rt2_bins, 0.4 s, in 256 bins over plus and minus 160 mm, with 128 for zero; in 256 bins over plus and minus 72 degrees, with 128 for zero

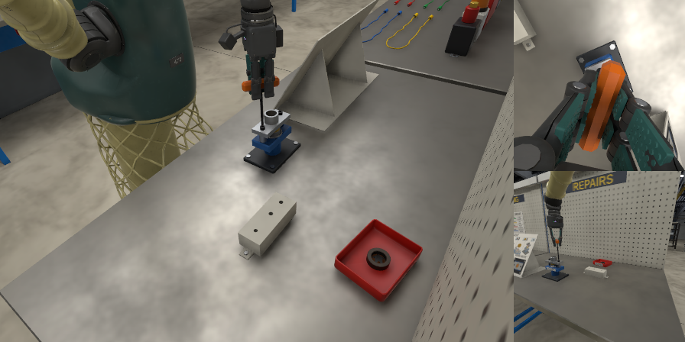R 605 -115 1082, 0 0 -100, -76 65 0, 16. Base. Camera 1014 -677 1458, -46 58 -67, 82 57 -6

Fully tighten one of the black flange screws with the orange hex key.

0 128 128 127 128 127 171 255 128 128 128
